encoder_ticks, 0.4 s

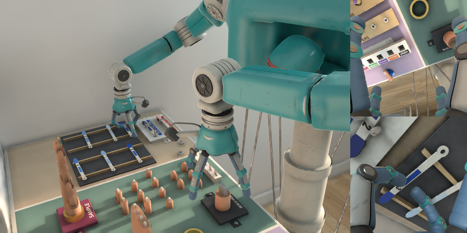R joints -36 53 16 94 60 -71 4, 135 -630 20, 0 1 -100, 93 -36 0, 13, tips 0 -13 111, 96 0 109, 0 13 111, -96 0 108. L joints 85 14 -81 94 -97 82 6, 350 -46 211, 0 0 -100, 0 -100 0, 126, tips 0 73 123, 73 0 123, 0 -73 123, -73 0 123. Torso joints 574. Base. Camera 817 310 666, -62 -62 -47, -69 72 -4
1639,2655,2226,3119,2736,1238,2092,13,0,-13,111,96,0,109,0,13,111,-96,0,108,3012,2209,1124,3113,949,2984,2115,126,0,73,123,73,0,123,0,-73,123,-73,0,123,574,0,0,2048

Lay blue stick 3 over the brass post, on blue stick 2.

1653,2648,2208,3101,2721,1248,2086,13,0,-13,111,96,0,109,0,13,111,-95,0,109,3012,2208,1124,3113,949,2984,2115,126,0,73,123,73,0,123,0,-73,123,-73,0,123,574,0,0,2048
